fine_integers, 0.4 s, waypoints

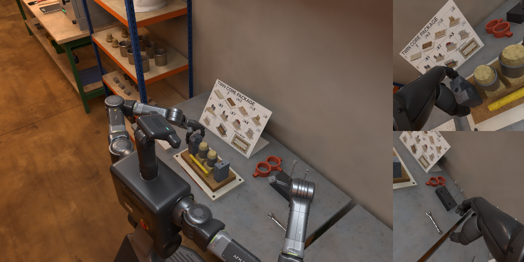R 374 -391 1163, 0 0 -100, 95 31 0, 50, tips 15 14 124, 23 79 126, 6 80 126, -10 40 66, -22 39 59. L 443 231 1003, -1 -2 -100, -99 15 1, 79, tips 15 0 124, 23 -94 125, 6 -94 125, -10 -40 61, -22 -40 55. Base. Camera -374 -624 2185, 50 52 -69, 71 -70 0
37370,-39114,116348,18416,25439,34,5034,1530,1413,12450,2320,7917,12571,627,7977,12551,-965,4026,6570,-2159,3888,5931,44339,23083,100255,20358,-23679,145,7869,1474,1,12440,2344,-9362,12524,648,-9375,12542,-958,-4005,6106,-2160,-3994,5509,0,0,0

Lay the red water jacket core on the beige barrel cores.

37409,-39140,116333,18423,25447,37,5019,1538,1419,12451,2318,7932,12572,626,8015,12561,-974,4019,6523,-2083,3955,5951,43497,24330,107460,20154,-23873,152,7891,1481,40,12436,2341,-9375,12520,644,-9381,12536,-960,-4009,6640,-2128,-3965,5891,3,1,-3
